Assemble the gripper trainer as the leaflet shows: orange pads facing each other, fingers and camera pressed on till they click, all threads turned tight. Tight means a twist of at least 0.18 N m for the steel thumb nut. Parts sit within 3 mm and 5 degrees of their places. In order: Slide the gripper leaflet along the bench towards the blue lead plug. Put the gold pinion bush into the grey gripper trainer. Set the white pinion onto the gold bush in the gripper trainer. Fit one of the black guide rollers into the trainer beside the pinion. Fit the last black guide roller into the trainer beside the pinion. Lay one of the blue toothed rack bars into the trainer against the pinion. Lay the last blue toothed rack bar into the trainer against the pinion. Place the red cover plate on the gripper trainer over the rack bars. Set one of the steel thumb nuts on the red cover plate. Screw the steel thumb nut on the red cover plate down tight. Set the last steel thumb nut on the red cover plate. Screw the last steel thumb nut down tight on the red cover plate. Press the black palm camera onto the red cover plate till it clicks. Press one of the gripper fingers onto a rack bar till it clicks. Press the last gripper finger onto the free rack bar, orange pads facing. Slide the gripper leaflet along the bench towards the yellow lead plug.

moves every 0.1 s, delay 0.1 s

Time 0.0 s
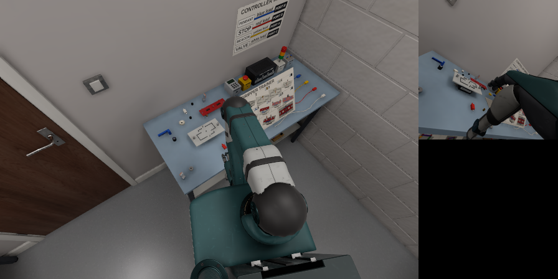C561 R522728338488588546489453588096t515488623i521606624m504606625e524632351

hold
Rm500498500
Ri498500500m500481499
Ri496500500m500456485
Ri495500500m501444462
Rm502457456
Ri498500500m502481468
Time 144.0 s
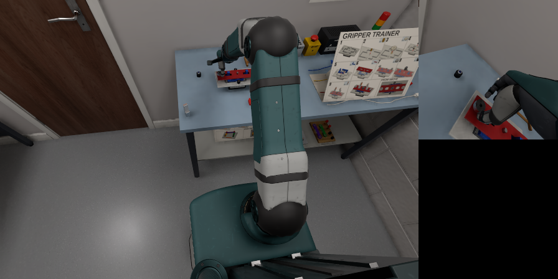C561 R516665438500600504489496599022t511519624i516570626m506543574e531561337

R486500504501498500500
R495500485t505510499
R504500465500500500500t502509499
R508499476500501500500t499502500
R509500499500502500500t498498500
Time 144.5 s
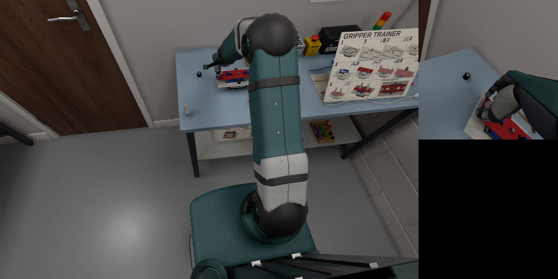C561 R512665431500600504486496599017t518525624i515571626m506543574e529557333

R513502508499502500500
R518500504499503500500i499498499
R519500497499503500500t499499500
R516500496500503500500t499499500i499494498
R505500516500501500500i500493498
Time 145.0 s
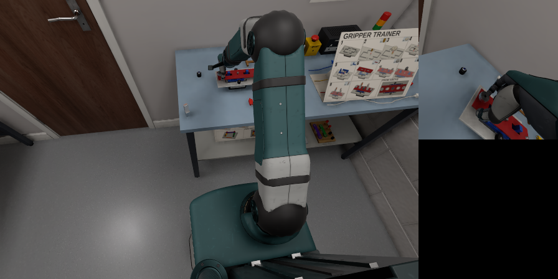C561 R518665431500600504490496599021t516523624i515576626m506543575e532557333

R496500536
R492501524500499500500i501499501
R491500500i500501501
R488498491501498500500t503503500i500501501
R485500496500497500500t505503500
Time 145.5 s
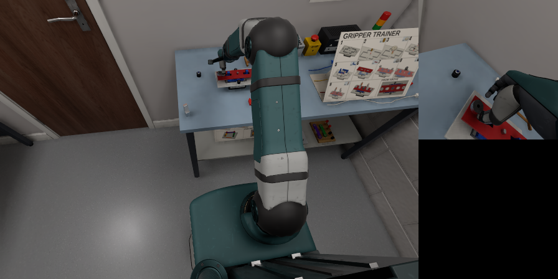C561 R517665438499600504490496599021t511520624i515570625m506543574e531562337

R484500504500498500500t506504500
R487500505500498500500t507507500
R495499485t505510499
R503500464t502510499
R508499475501501500500t499502500
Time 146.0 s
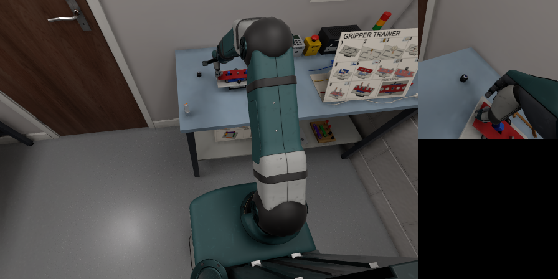C561 R512666435500600503486497599020t518522625i515571625m506543574e529560335

R509500499500502500500t497498500
R513501509499503500500
R518500504499503500500
R519500496500503500500i499496499
R515500496t500499500
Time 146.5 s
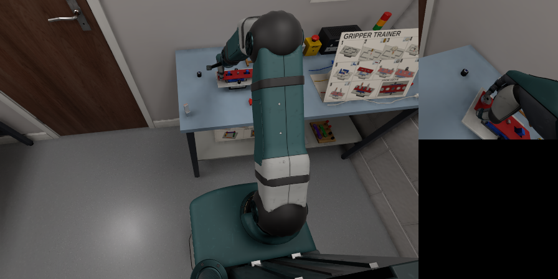C561 R517665431500600504489496599021t515523624i515576626m506543574e531557333

R505500516i500492499
R497500536i501493499
R493502524i500499500
R491500500500499500500i500501500
R487498492501498500500i500502501
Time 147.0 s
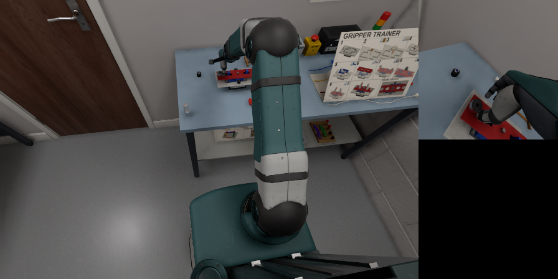C561 R518666439500600503491497599021t513520624i515568625m506543574e532562337

R484500496501497500500t504503500
R484500504t506505500i500501500
R487499505500498500500
R495499485t504510500
R504500464t502509499
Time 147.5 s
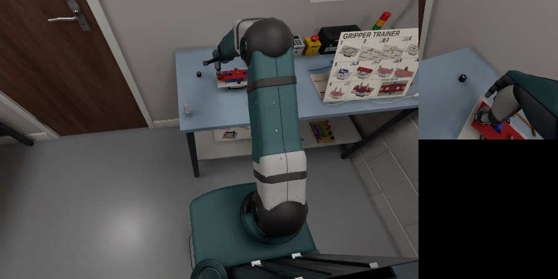C561 R511665438500600504486496599024t516518625i515571625m506543574e529562338

R508499475500501500500t499502499
R509500500500502500500t498498500
R513502509499503500500
R517500504499503500500i499498500
R519500496500503500500t499499500i499496500
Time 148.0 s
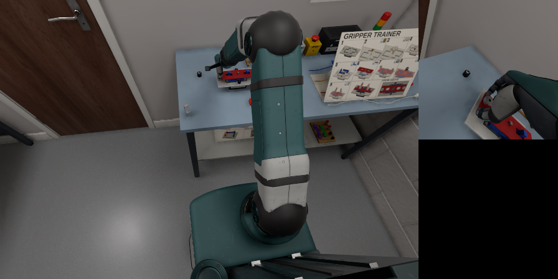C561 R515665431500600504488496599020t516524624i516574625m506543575e531557333

R516500492i499493500
R509500493500501500500i500492499
Ri501494499
hold
hold
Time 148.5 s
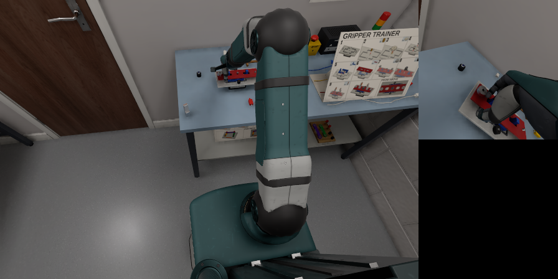C561 R520665429500600504491496600018t515523624i515570625m506543574e533556332

hold
Ri500499500
R499500500
Ri500501500
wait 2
R496499522i500501500
R492499541
R491501525500499500500i500501500
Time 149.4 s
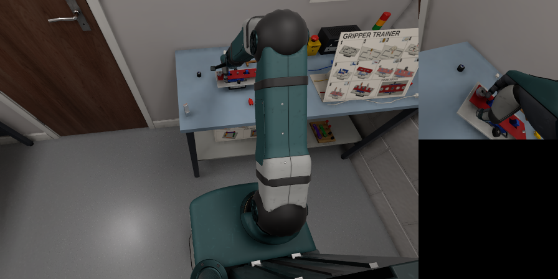C561 R520665433500600504491496600019t515523624i515569625m506543574e532558335

R491500500500498500500i500501500
R487498492501498500500
R484500496501498500500t505503500
R484500503500498500500t507504500
R487500504500498500500t507507499
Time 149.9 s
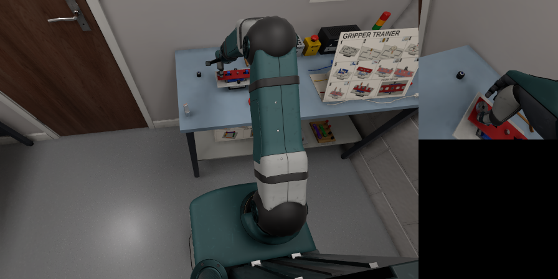C561 R514665437500600504488496599025t511517625i515571625m506543575e530561337

R495500485t505509499
R503500464t502508499
R508498476500501500500t499501500
R509500500500502500500t497498500
R513502509499502500500
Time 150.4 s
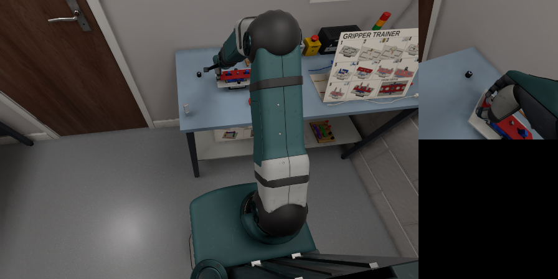C561 R512665430499600505486495599017t518526624i516572625m506543575e530556333

R517500504499503500500
R519500496500503500500
R516501496500503500500i499494500
R506501516i500492499
R497500535500500500500i500493499
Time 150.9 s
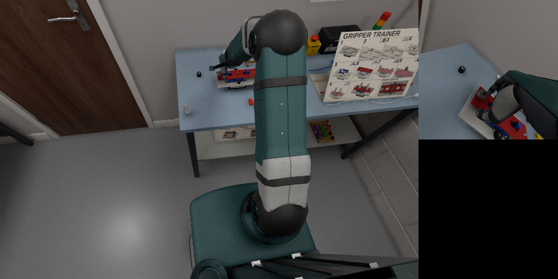C561 R519665430499600504491496599021t515523624i515575626m506543575e532556333

R492501524500499500500i500499500
R491500500500498500500
R488498492501498500500
R484499496501497500500t505503501i500501500
R484500504t506504501
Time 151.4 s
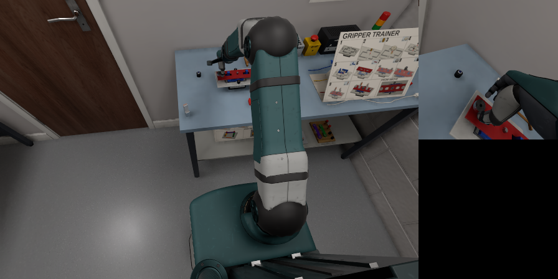C561 R516665438500600504489496599022t511520624i515571626m506543574e531561337

R487500505500498500500t506507500
R495500484t505510499
R503500464t502509499
R508498476500501500500t499501500
R509500500500502500500t497498500
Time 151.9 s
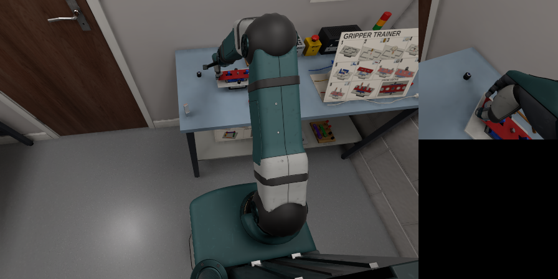C561 R512665431500600504486496599017t518525624i515571625m506543575e529557333

R513502508499503500500i500498500
R517500503499503500500
R519500496500503500500i499496499
R516501496500503500500t500499500
R505501516i500491499
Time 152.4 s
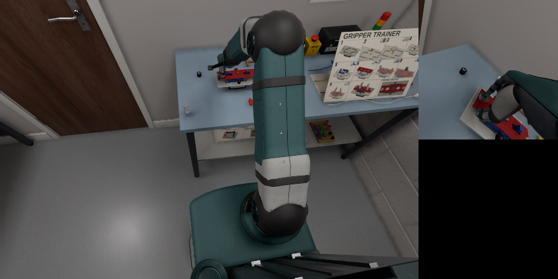C561 R517665431500600504489496599022t515523624i515577626m506543575e532557333

R496500536500500500500i501493499
R492501524500499500500i500499500
R491500500500498500500i500502500
R488498492501498500500t503504500
R485499496500497500500t505504500
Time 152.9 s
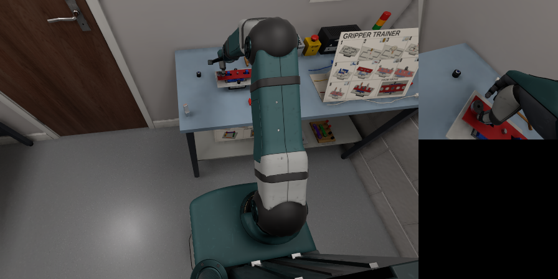C561 R517666438500600504490496599022t511520624i515570625m506543574e531562337

R484500503t506505499
R487500505501498500500t506507499
R495499485501499500500t504509499
R503500464t501508499
R508499475500501500500t499501500
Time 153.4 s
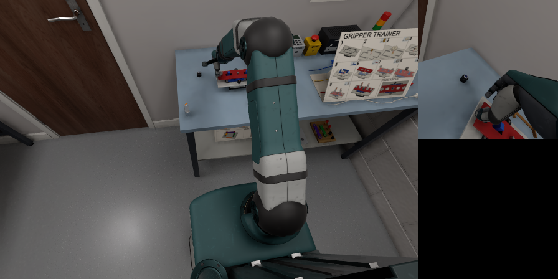C561 R511666435500600504486496599019t517523624i515571625m506543575e529560335

R509500500500502500500t498498500
R513501509499502500500
R517500504499503500500i499498500
R519500496500503500500t499499500
R516500496500503500500i499493499
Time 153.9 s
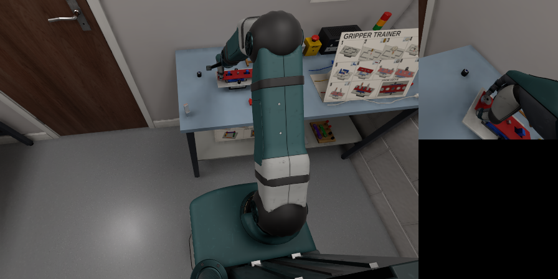C561 R516665431499600504489496599021t516523624i515576626m506543575e531557333

R505500516i500492499
R496500536500500500500i501493499
R492501524500499500500i501499500
R491500500500498500500i500501500
R488498492501498500500t503503500
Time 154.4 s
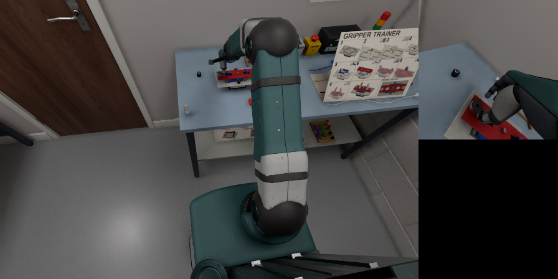C561 R518666439499600504491496600021t512520624i515569625m506543574e532562337

R485500496500497500500t506503500
R484500503t506505500i500501500
R486499508500498500500t506507500
R491499507t504509500
R497500503t502508499
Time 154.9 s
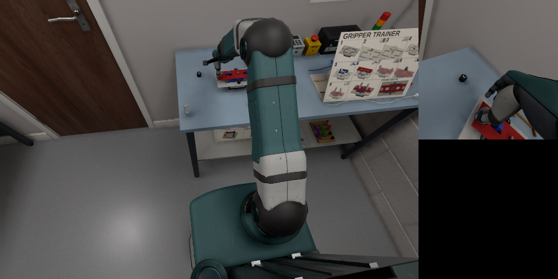C561 R511665439500600503486497599023t517519625i515571625m506543575e529563338

Rt499502500
Rt498498500
R500500496t497497500
R503500477
R507500462
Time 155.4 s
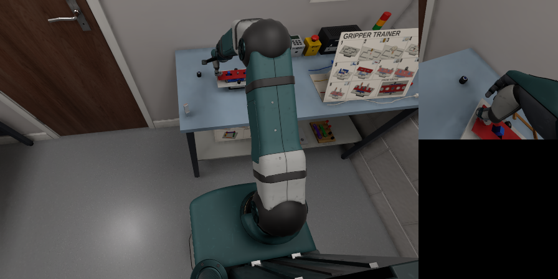C561 R510665439500600504486496599018t516524624i515571625m506543575e529563338

R509499476501501500500
R510500500500502500500
R513501508499503500500
R517500504499503500500
R518500497500503500500i499496500
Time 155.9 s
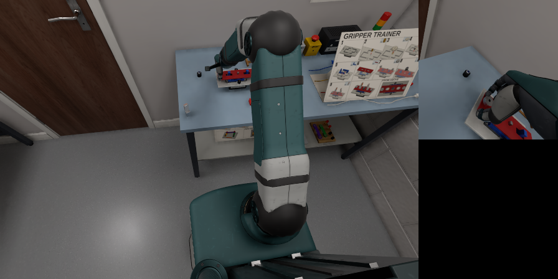C561 R515665431499600504488496599021t515523624i516574625m506543575e531557333

R515501496i499493500
R506501516i500491499
R497500535i501492499
R493501524i501498500
R492500500500499500500i500502500
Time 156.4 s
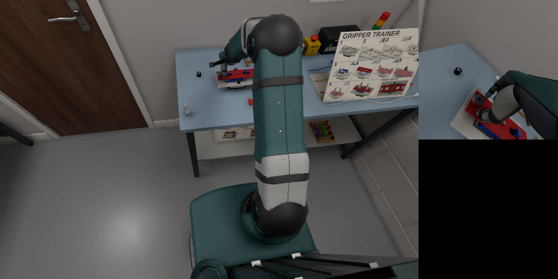C561 R519665438500600504491496599018t515523624i515569625m506543574e532561337

R488498492501498500500t503503500
R484499497500497500500t505503500
R484500504500497500500t506504500
R487500504t506507500
R495499484t504509499
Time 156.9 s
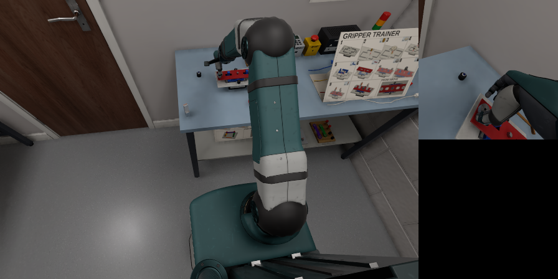C561 R512666438500600504487496599025t514517625i515571625m506543575e529562337

R503500464t502508499
R508499476t499501500
R509500500500501500500t498498500
R513501509499503500500
R517500504499503500500t498498500i499499500
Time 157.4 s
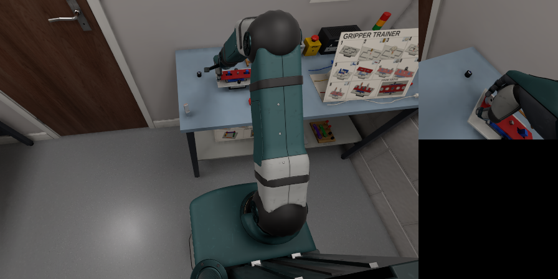C561 R513665430500600505487495599018t517525624i516572625m506543575e530557333

R519500496500503500500
R517500496500503500500i499493499
R507500516i500492499
R496500536i501493499
R492501524500499500500i500499500
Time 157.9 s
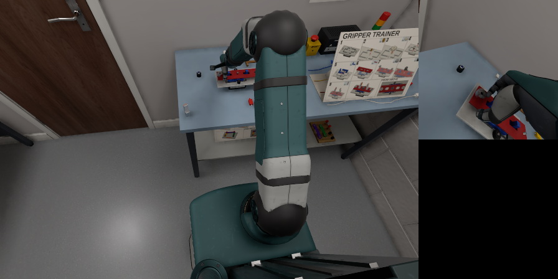C561 R520665431499600504491496600020t515523624i514572625m506543574e532558335

R491500500500498500500i500501500
R488498492501498500500t503503500
R484500496501497500500t505503500
R483500503t507505500
R487499504500498500500t506508500
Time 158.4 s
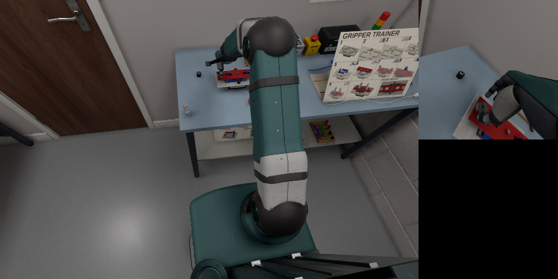C561 R514666437500600504488496599025t511517625i515570625m506543574e530561337

R496500485t504509499
R504500464
R507499476500501500500t499500500
R509500500500502500500t497498500
R513502508499503500500t497497500i500498500
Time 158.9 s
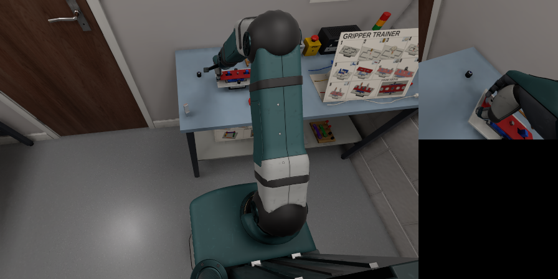C561 R512665430499600505486495599017t518526624i515573625m506543575e529556334

R517500503499503500500
R520500497500503500500
R518501496500503500500i499493499
R507501515i500491499
R496500536i500493499
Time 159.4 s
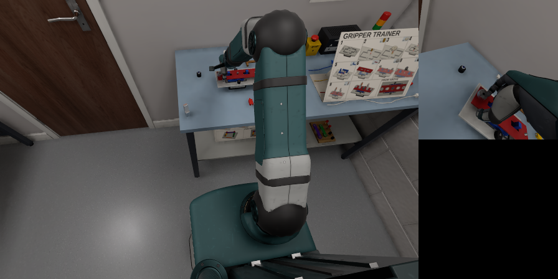C561 R519666430499600504491496599021t515523624i515574626m506543575e532556333

R492501524500499500500i500499500
R491500500500498500500i500501500
R488498492501498500500t503505500i500502500
R485499497501498500500t504505500
R484500504500498500500t506506500
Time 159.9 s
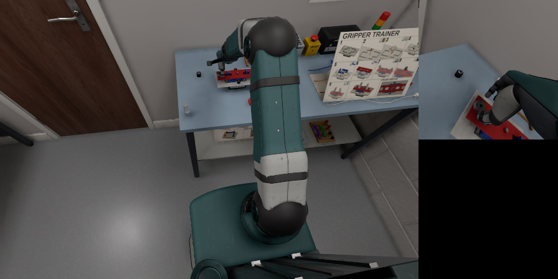C561 R516666438500600504489496599023t511519624i515570625m506543574e531561337

R488500507500497499500t505508500
R500499497502492494500t504510499
R512500484503487489500t501508499
R510500485505483486500t498506499
R503501494506480484500t496503499
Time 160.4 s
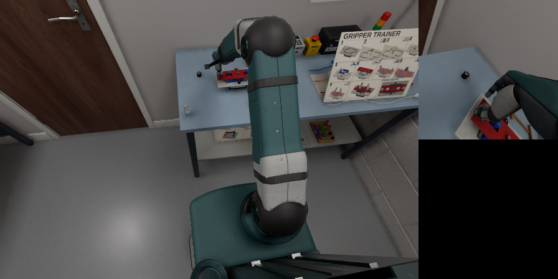C561 R514666435508600506476496597018t520524624i515570625m506543575e530560336

R498502498506480484500t497498500
R497501497508481485500t498496500
R498501496510482485500t498496501
R498502497510484486500
R499501498506490491500
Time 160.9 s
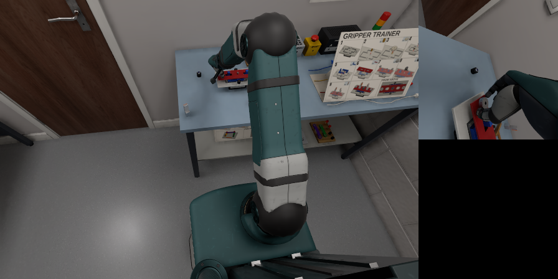C561 R515666434530591527442495581018t516524624i515570625m506543575e528558334

hold
hold
hold
R500501501t500507500i500497501
R501502502
Rt501507499i500496500
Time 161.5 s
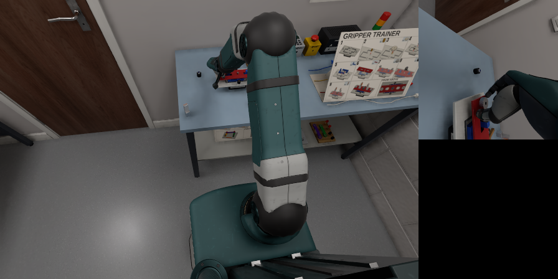C561 R515666434535587535434496575018t514524625i515570625m506543575e528558334

Rt501506500i500493500
Rt501501500i500493500
Ri500494500
Rt502508498i501492498m500500499
Rt503523492i503480492m500500497
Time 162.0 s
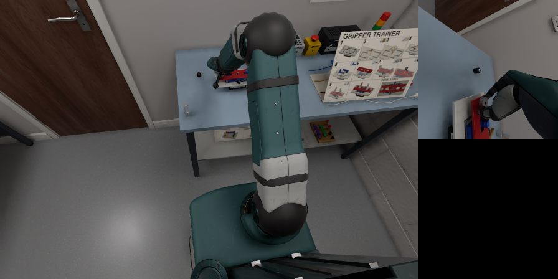C561 R515666434535587535434496575009t514529624i515563626m506543574e528558334

Rt505535485i506469485
Rt505535484i506468484m500500497
Rt505527490i505475490m500500497
Rt504520494i503483494m500500497
Rt504519494i503483494m500500497
R500500500498503502500m500500497
R501500501496505505500t504524492i503479492m500500497
R501500501496506506500t505527490i504475490m500500497
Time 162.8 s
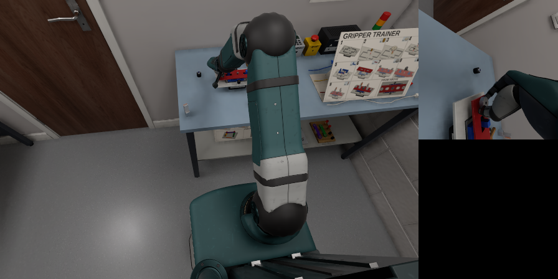C561 R515666434534589532437496577008t513530624i515563625m507544568e528558334

R501500501496507506500t506531487i505472487m500500497
R501500501496507506500t507534485i506469485m500500497
R501500501496507506500t508537483i506466483m500501498
R501500501496507506500i505467483
R501500501496508506500t510537483m500501499
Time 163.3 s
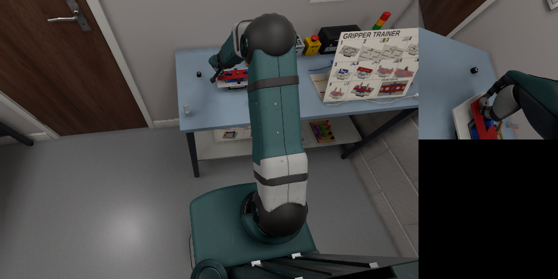C561 R515666434527594521448495585008t511530624i517562625m507544563e528559335

R502500502495510508500
R503500502495513510500
R503500501495514510500
R503500501496513510500t514537483i505468484
R503500501497511508500
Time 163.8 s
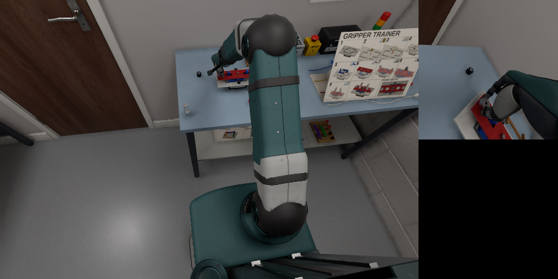C561 R515666434514599509468496595007t507531624i517561625m507545563e529560335

R504500501498509506500
R503500501498507505500t517537483
R503500500499506504500
R503500500500504503500
R503500500500503502500t519537482
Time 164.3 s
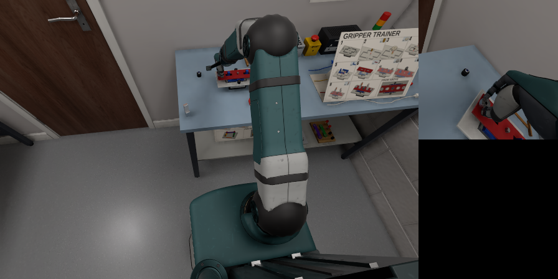C561 R515666434504600505482496598007t507531624i517561625m507545563e530560336

R503500500499503502500
hold
hold
R502500500500500500500t515528489i503475489
R502500500500499499500t506510498i501491497
R502499500500498498500t500499500i500501500
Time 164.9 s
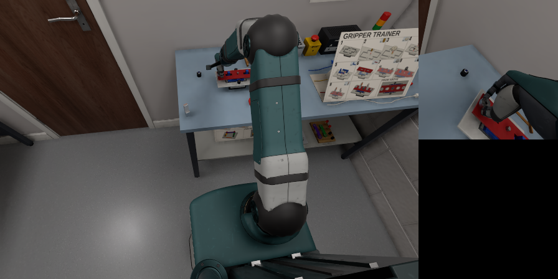C561 R515666434503600504484496599007t507531623i517562625m507545563e530560336

Rt500497500i500503500
R502499500501499499500t500495500i500504500
Rt504491500i499509500m500499505
R500499500500500500500t506493501i498509500m500499506
Rt506496501i498504500m500500507
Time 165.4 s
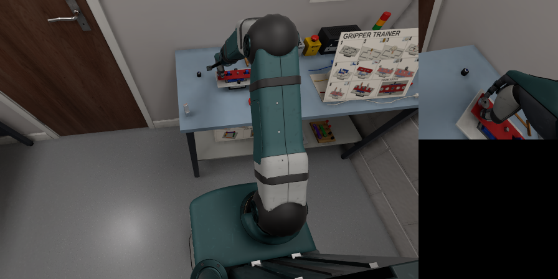C561 R515666434505600505481496598016t508526624i517568625m507545564e530559335

Ri499499500m500500506
Rt503501500m500500505
R500500500500499499500
R499500500502490493500
R498500499505481486500m499500501
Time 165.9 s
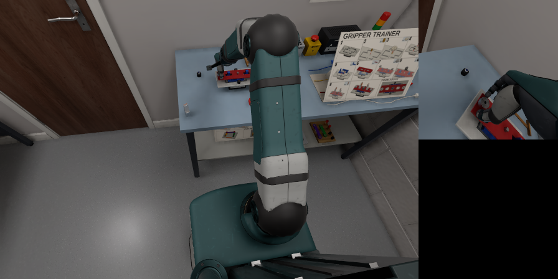C561 R515666434505600505480496598020t515522624i515571626m507544573e530559336

R497501498507478483500
R497501497509478482500
R498501496511478482500m500500501
R498502496511481484500
R499501498507489490500
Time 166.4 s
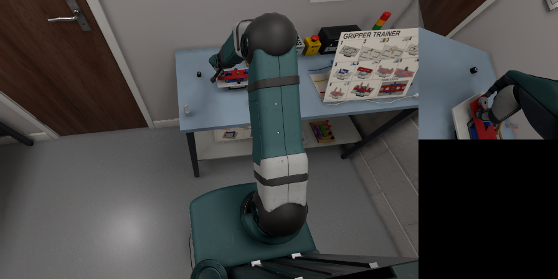C561 R515666434530592526443495582020t515523624i515571626m506544574e529558334

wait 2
R500500500500500500500
hold
Rt500505500i500495500
R500501500
R499502500t500505500i500494500
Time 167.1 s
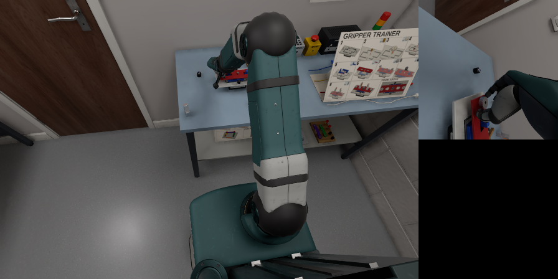C561 R515666434535587535434496575019t515523624i516570626m506544574e528558334

Rt500504500i500494500
Rt501505500i500494500
Rt501505500i500494500
Rt502506499i501492498
Rt503519494i504479492m500500497
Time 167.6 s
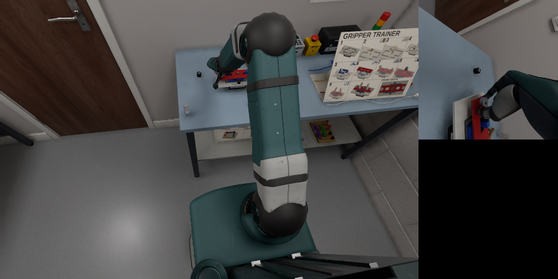C561 R515666434535587535434496575010t514529625i516563626m506544574e528558334

Rt504532486i506468484
Rt505536483i506465481m500500497
R500501499t505537483i506464481m500500497
Rt505533486i506467483m500500497
Rt504527489i505472487m500500497
Rt505533486i506467484m500500497
R500500500498503502500t505536483i507464481m500500497
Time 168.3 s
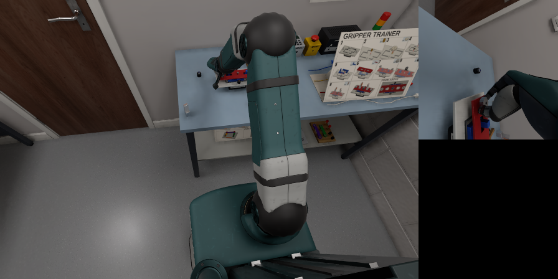C561 R515666434535587535434496575008t514530624i515562625m506544569e528558334

R501500501496505505500m500500497
R501500501495506506500t506536484m500500497
R501500501496507506500t505530488i505470486m500500497
R501500501496507506500t505523492i504476490m500500497
R501500501496507506500t505521493i503479492
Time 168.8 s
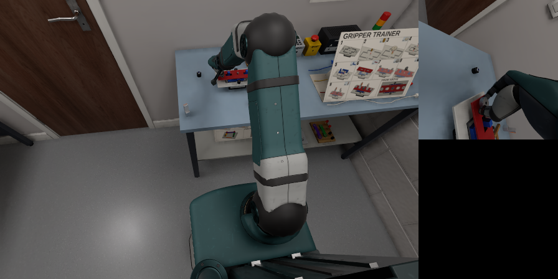C561 R515666434530592526443495582008t512530624i516562626m506544564e528558334

R501500501496507505500t506520494m500501498
R502500501496507506500t506522493m500501499
R502500501495510508500t507525491i503475490m500501500
R503500501495513510500t508529489i504472488
R503501500495514510500t509533486i503469485
